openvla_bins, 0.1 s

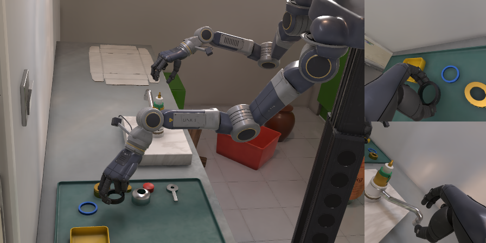R -76 -165 1778, -40 88 26, -76 -15 -64, 46, tips 15 17 124, 24 77 125, 7 77 125, -10 40 66, -21 39 60. L -193 206 1314, -10 88 46, 59 -32 74, 49, tips 14 -14 124, 24 -79 125, 7 -79 125, -10 -43 56, -22 -42 51. Base. Camera 884, 11 -88 -46

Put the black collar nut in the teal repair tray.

128 128 128 128 128 128 122 128 128 128 128 128 128 128 128 128 128 128 128 128 128 128 127 138 131 128 128 128 91 128 128 128 128 128 128 128 128 128 128 128 128 128 128 128 128 128 128
